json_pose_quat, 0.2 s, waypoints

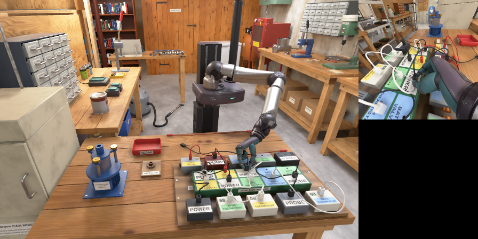R 615 -24 73, 64 -15 -75, -14 -99 8, 3, tips 17 35 123, 16 60 125, 7 45 62, -10 43 56, -22 41 51. Base. Camera 1284 -422 670, -88 14 -45, 16 99 -1
{"arm": {"position": [0.615, -0.024, 0.073], "rotation": [0.062, 0.934, -0.049, 0.348], "gripper": 0.003, "thumb": [0.017, 0.035, 0.123], "index": [0.016, 0.060, 0.125], "middle": [0.007, 0.045, 0.062], "ring": [-0.010, 0.043, 0.056], "little": [-0.022, 0.041, 0.051]}, "base": [0.000, 0.000, 0.000]}

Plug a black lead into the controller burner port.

{"arm": {"position": [0.614, -0.022, 0.061], "rotation": [0.076, 0.933, -0.095, 0.339], "gripper": 0.000, "thumb": [0.019, 0.068, 0.107], "index": [0.023, 0.024, 0.105], "middle": [0.007, 0.045, 0.063], "ring": [-0.010, 0.044, 0.056], "little": [-0.021, 0.042, 0.051]}}
